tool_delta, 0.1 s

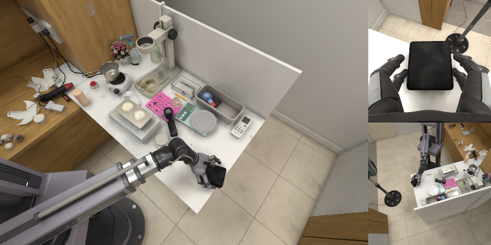R 131 847 214, 61 77 -19, -30 0 -95, 99, tips 18 -59 147, 18 56 148, -18 56 148, -18 -56 148. Camera 886, 0 87 50, 100 0 0

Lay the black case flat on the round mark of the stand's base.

R499500502500499500507t500498499i500505499m500505499r500495499
